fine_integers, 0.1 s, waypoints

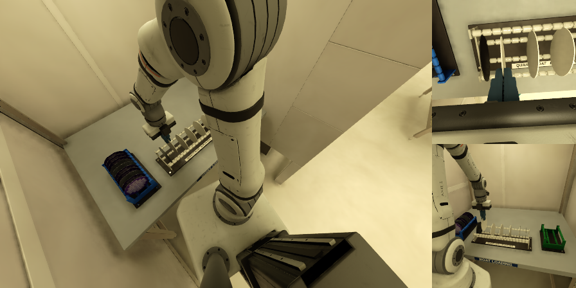R 402 140 166, 0 -1 -100, 34 -94 1, 0. Camera -14 118 682, 48 -25 -84, -46 -89 0
40242,13977,16602,30876,5433,-85,31

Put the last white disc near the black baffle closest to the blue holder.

40242,13977,13802,30909,5395,-62,0
